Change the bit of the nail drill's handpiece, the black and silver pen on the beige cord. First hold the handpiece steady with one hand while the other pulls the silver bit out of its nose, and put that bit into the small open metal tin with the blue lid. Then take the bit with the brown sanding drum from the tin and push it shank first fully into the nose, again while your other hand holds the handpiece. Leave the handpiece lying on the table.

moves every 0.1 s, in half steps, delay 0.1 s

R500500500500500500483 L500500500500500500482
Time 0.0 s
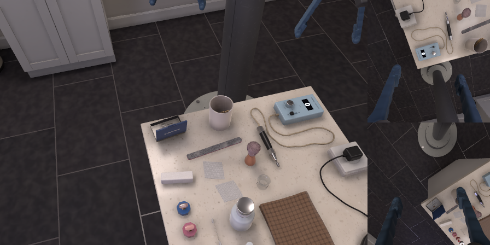C553 R494637456500600500598500482124e423583499 L588638421500600500402500518124e668589439

R499506484500502493500 L488518486500494500500
R498518460503508480465 L467548464500486500464
R496528439503512470500 L449574445500478500500
R497532429502514464464 L442586438500474500460
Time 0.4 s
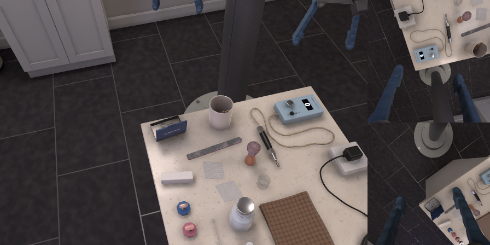C553 R494639452507600501598493480095e422585499 L585643417500600500401500512103e666590438

R498532430502514464500 L440586436499472502480
R498530428501514463481 L440588436499474502477
R498532428501514463500 L439588435499474502500
R498530428501514463480 L440588436497474500480
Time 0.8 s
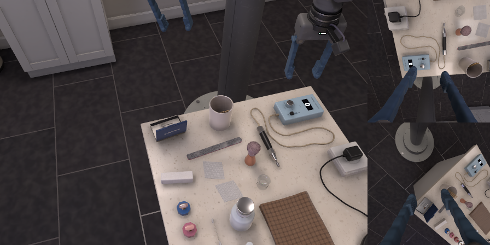C553 R494645439530596502592472471055e420596500 L574659406500600501400500496052e656597430

R497530429504514462500 L442588438497474500500
R497530429502514464480 L444588439497474500492
R498530428502514464500 L450594447499478502500
R498530428501514463500 L462600458499482502500
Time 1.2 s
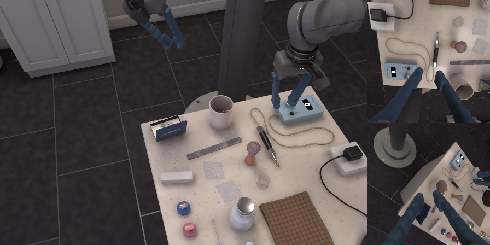C553 R493650426551586501580453463020e421607499 L564675395501600501402501480029e643605424

R497524442500512470500 L478610473
R497514468 L490616487496494502500
L498594496e493558510
L500554500
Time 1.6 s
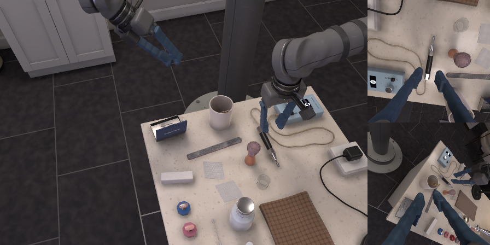C553 R493654417564577499570442458020e424614496 L560694390501600501404501474029e636615422

hold
hold
hold
L498532499500500500496
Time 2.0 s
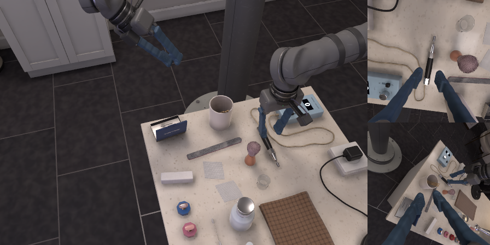C553 R493654417564577498569442458020e424615497 L560699390500600500404500473029e636620423

L497564500
L498574503
L499558502
L500532500
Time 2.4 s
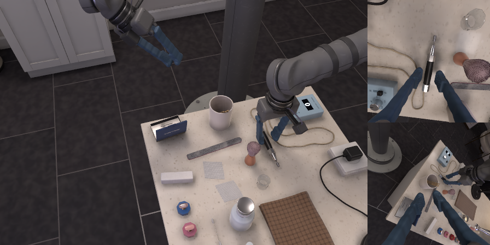C553 R493654417564577498569442458020e424614497 L560708390500600500404500473026e634624424

hold
L500504500
hold
hold
hold
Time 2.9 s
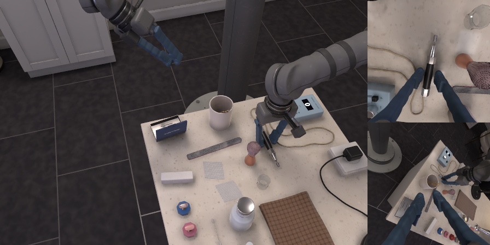C553 R493654417564577498569442458020e424614497 L560711390500600500404500473025e633626424

hold
L500502500
L500504500
L500506500
L500506500
L500508500
L500508500
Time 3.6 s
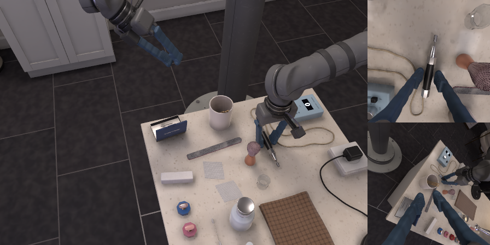C553 R493654417564577498569442458020e424614497 L560712390500600500404500473025e633627425

L500508500
L500500500
hold
hold
hold
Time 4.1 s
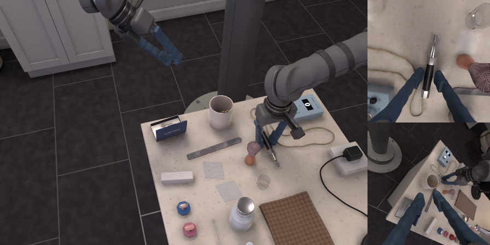C553 R493654417564577498569442458020e424614497 L560712390500600500404500473025e633627425

hold
hold
hold
L500500500500500500475
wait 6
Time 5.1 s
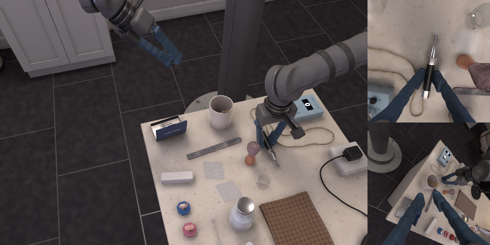C553 R493654417564577498569442458020e424614497 L560712390500600500404500473018e633627425

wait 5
R533504483 L500454500
R568506467 L500410500
R595510455 L498382503500502503500
R598510452 L496386512505506506500
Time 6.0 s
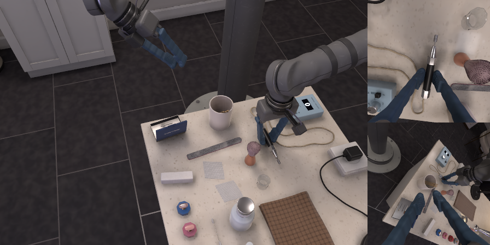C553 R498654415564577498569442458020e427615493 L560706390500600499404500473018e634623424

R597510453 L489402527509512512500
R597512456 L483418538511516516500
R594522466 L478436551513522523500
R590534478 L473446558515524527500
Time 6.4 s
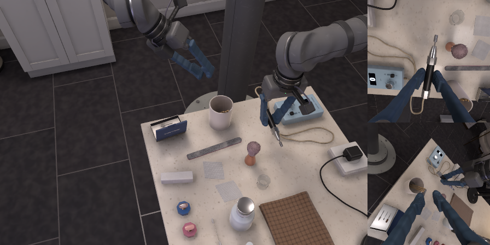C553 R516656407563577499570442458020e438616482 L558687394494600503402495479018e639615424

R584552496 L470454565515526529500
R577558509 L469456567517528531500
R551546512 L467458568517530531500
L470458568517530531500
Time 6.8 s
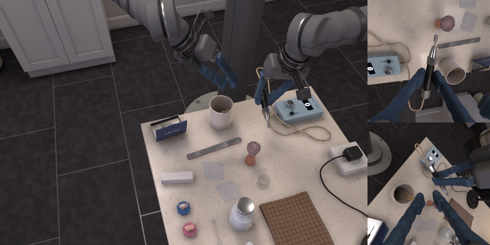C553 R531664405563577499570442458020e447621477 L553678405478597514402479494018e645615426

L470458568517528531500
L470458568517528531500
L470458568518528532500
L473460565517528531500
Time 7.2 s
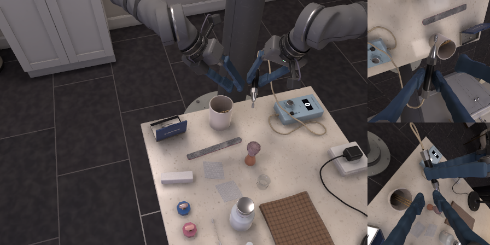C553 R534667406563577498570442458020e448623477 L547671418464589528408461508018e649617428

L481472544511520521500
L491486521
hold
hold
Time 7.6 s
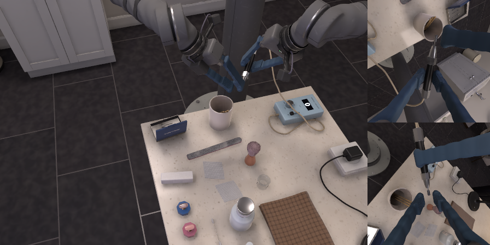C553 R534667406564577498569442458020e448623477 L544666426457581539416448517018e650619429

hold
R507508500
R516518499500500500480
R520522500
R517518501
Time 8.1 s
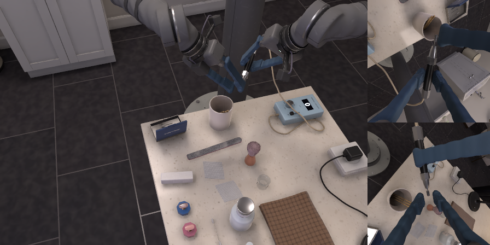C553 R535668406564577498569442458020e448624477 L543666426457581540417447517018e650619429

R512512501
R504506501
hold
hold
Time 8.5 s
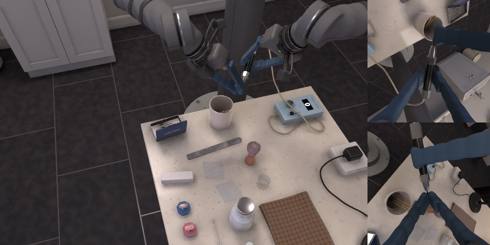C553 R537671406563577498569442458000e450625476 L544666426457581540416448516018e650619429

hold
hold
hold
R502502501500500500510
R502502501500500500507
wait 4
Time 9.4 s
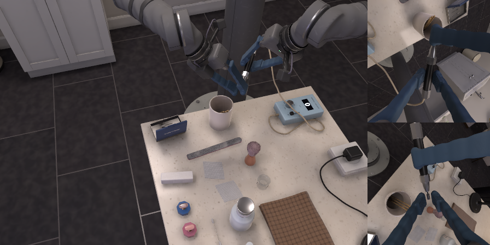C553 R538671406564577498569442458013e450625476 L543666426457581540417447516018e650619429

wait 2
R501500498
R501502498
R503502500
R503504500
R503504500
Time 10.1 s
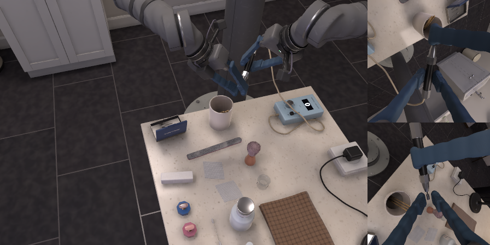C553 R538671406564577498569442458013e450625476 L543666426457581540417447517018e650619429

hold
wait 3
R502502501500500500487
hold
hold
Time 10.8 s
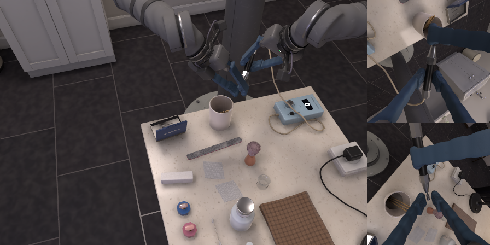C553 R538672406564577498569442458013e450626476 L543666426457581540417447517018e650619429

hold
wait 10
R500500500
hold
hold
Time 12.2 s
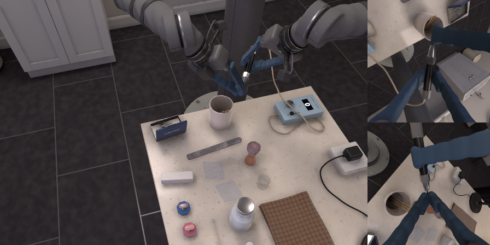C553 R538672406563577498570442458000e450626476 L544666426457581540416448516018e650619429

hold
R502502501500500500510
R502502501500500500507
hold
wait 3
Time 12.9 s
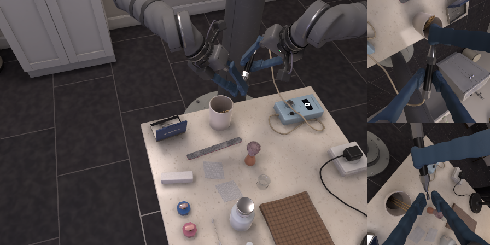C553 R538672406564577498569442458013e450626476 L543666426457581540417447516018e650619429

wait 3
R500500500495506504500
R501502498485512509500
R503502500479518514500
R503500500476520514500
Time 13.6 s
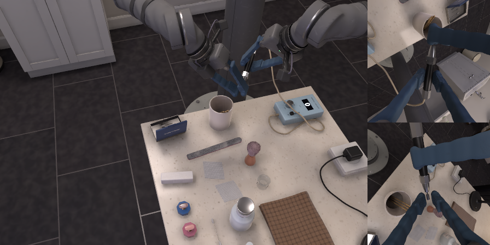C553 R538672406562579494569442457013e449626477 L543666426457581540417447517018e650619429

R500498500476520514500
R498498499476520514500
R498500499476520514500
R500498500476520514500
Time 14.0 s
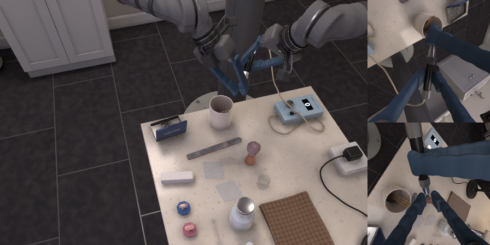C553 R538672406552582475570442457013e444626480 L543666426457581540417447516018e650619429

R500498500481514511500
R500498500
hold
hold
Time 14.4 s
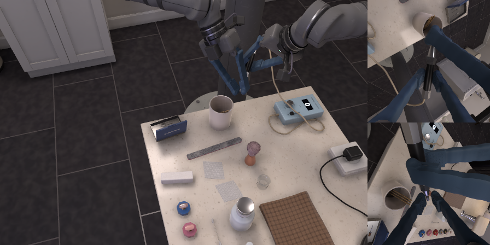C553 R538672406543581461570442458013e443625481 L543666426457581540417447516018e650619429

R500502500
R500504500500500500487
hold
hold
hold
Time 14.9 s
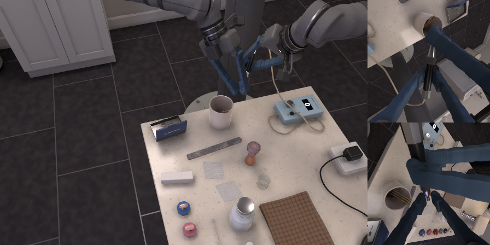C553 R538672406543581460570442458006e443625481 L543666426457581540417447517018e650619429

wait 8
R498502496
R498502493
R496504492
R494504488
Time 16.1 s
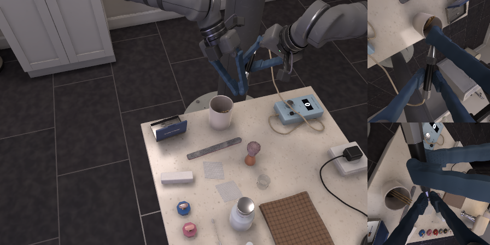C553 R538673405543581461570442458005e443625481 L543666426457581539417447516018e650619429

R493506482
R490506477
R490508474
R491508475
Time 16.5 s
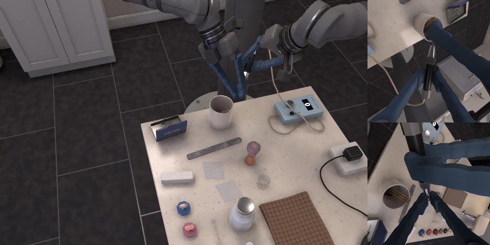C553 R537673403543581461570442458005e444625481 L543666426457581539417447516018e650619429

hold
hold
hold
hold
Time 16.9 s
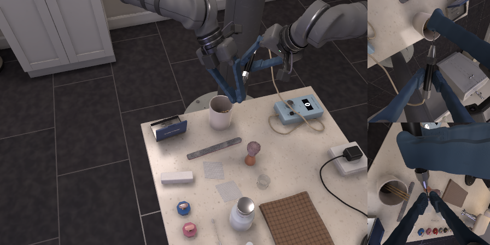C553 R536674400543581460570442458005e444625480 L543666426457581540417447517018e650619429

R480504474503504502500
R459508455506508505500
R440508464515514509500
R429506493522518514500
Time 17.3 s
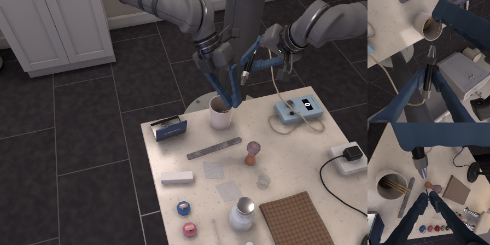C553 R532675395541583462569445454005e445624479 L543666426457581540417447517018e650619429

R424504517527522518500
R422504526530526520500e492458494
R421504530533526520500
R423502531533526520500
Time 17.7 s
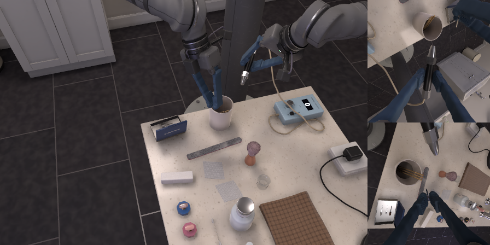C553 R518676397527592471567460437005e444618478 L543666426457581540417447517018e650619429

R422502533533526520500
R423504534533526520500
R423504534533524520500
R423502531531524519500
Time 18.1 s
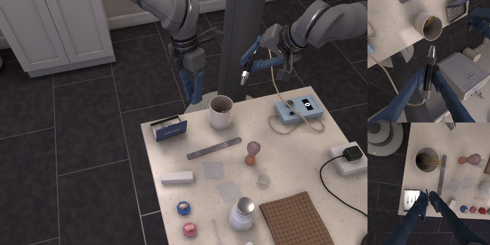C553 R504677403512598486558482421005e443610477 L543666426457581540417447517018e650619429

R424504530530524520500
R427508529530524520500
R435518526527522518500
R445530518523520516500
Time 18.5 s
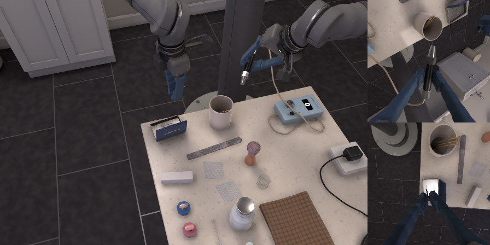C553 R491678409499600504547504412005e445604475 L543666426457581540417447517018e650619429

R465560506517514511500
R485580493510508507500
R496568492e526544490
hold
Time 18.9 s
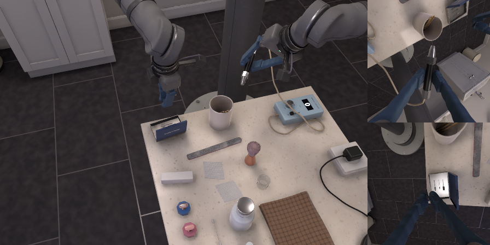C553 R485689409494599515539516409005e449606473 L543666426457581540417448517018e650619429

R500508497
hold
R500500500500500500500
R498506499
R500540493
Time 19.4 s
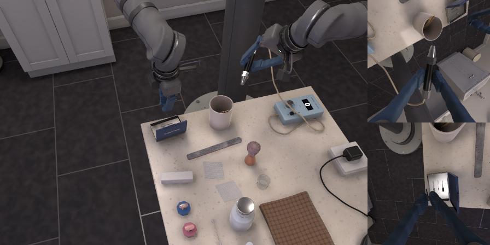C553 R485691409494599514539515409005e451610472 L543666426457581540417447517018e650619429

R500576487500502500500
R500590487
R499580489
R499558492
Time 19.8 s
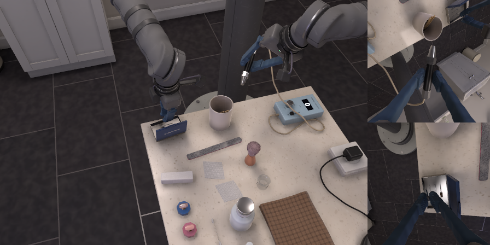C553 R485703407494599515538516409005e455616471 L543666426457581540417447517018e650619429

R501538496498500499510
R500524497500500500504
R500516500
hold
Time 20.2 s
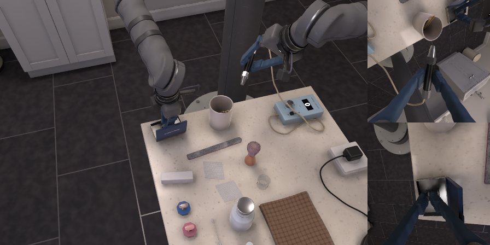C553 R484710406494599515538516409007e458621470 L543666426457581540417447517018e650619429

R500504500
hold
hold
hold
